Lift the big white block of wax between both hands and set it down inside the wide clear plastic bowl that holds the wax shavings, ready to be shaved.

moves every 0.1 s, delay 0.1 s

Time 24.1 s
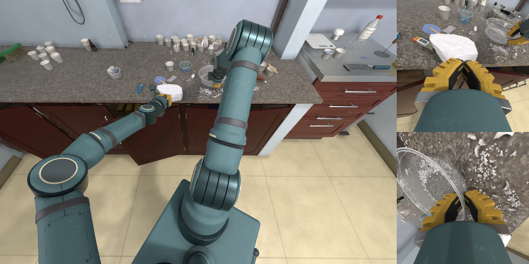C556 R527641442493590544514545412005e535546354 L460632398521536591598496479000e423586279

R500488500503500501500
R500492500502500500500
R499497500
hold
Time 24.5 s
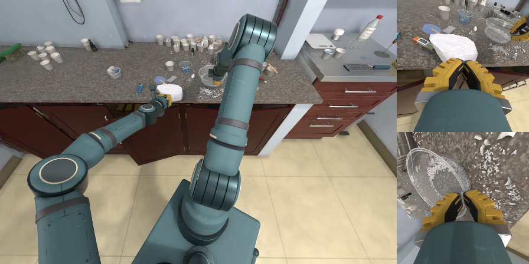C556 R527636442493588548514548414005e535543352 L460632398521536591598496479000e423586279

hold
R500500501500500500524
hold
R500500500
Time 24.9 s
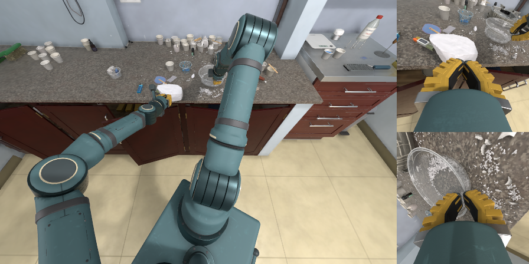C556 R527636443493587548514548414005e535543352 L460632398521536591598496479000e423586279

hold
hold
hold
R500502500
R500507501498500500500
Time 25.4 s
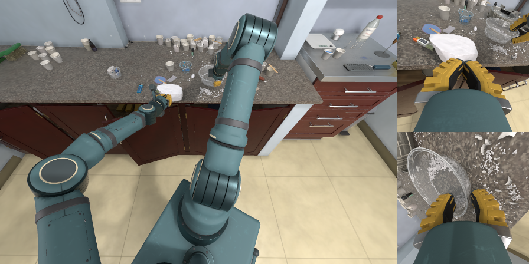C556 R527636443493588548514548414031e535543352 L460632398521536591598496479000e423586279

R500513502497500500500
R499517503496500500500
R500516503496500499500
R500512502497500499500
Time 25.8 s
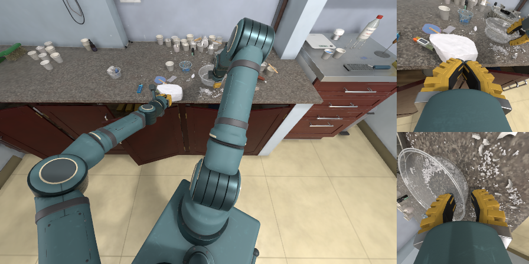C556 R527641443493589545514545412031e535546354 L460632398521536591598496479000e423586279

R500507502
R500503500499500500500
hold
hold
